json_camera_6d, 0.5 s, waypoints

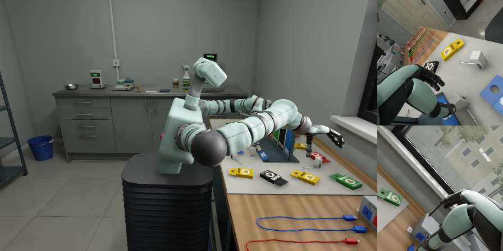R 446 79 737, 39 87 30, 92 -36 -14, 81, tips 13 -10 103, 18 89 104, 3 90 105. L 333 83 1136, 0 95 32, 7 -32 94, 39, tips 13 -13 105, 18 -65 106, 3 -65 105. Base. Camera 538, 0 -94 -33
{"right": {"position": [0.446, 0.079, 0.737], "rotation": [0.014, -0.331, 0.944, 0.921, -0.363, -0.141], "gripper": 0.081, "thumb": [0.013, -0.010, 0.103], "index": [0.018, 0.089, 0.104], "middle": [0.003, 0.090, 0.105]}, "left": {"position": [0.333, 0.083, 1.136], "rotation": [-0.998, -0.018, 0.065, 0.067, -0.324, 0.944], "gripper": 0.039, "thumb": [0.013, -0.013, 0.105], "index": [0.018, -0.065, 0.106], "middle": [0.003, -0.065, 0.105]}, "base": [0.000, 0.000, 0.000]}

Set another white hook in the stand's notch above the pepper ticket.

{"right": {"position": [0.446, 0.079, 0.737], "rotation": [0.014, -0.330, 0.944, 0.921, -0.363, -0.141], "gripper": 0.081, "thumb": [0.013, -0.010, 0.103], "index": [0.018, 0.089, 0.104], "middle": [0.003, 0.090, 0.105]}, "left": {"position": [0.333, 0.105, 1.145], "rotation": [-0.998, -0.018, 0.065, 0.067, -0.325, 0.943], "gripper": 0.035, "thumb": [0.013, -0.017, 0.105], "index": [0.018, -0.062, 0.106], "middle": [0.003, -0.062, 0.105]}, "base": [0.000, 0.000, 0.000]}
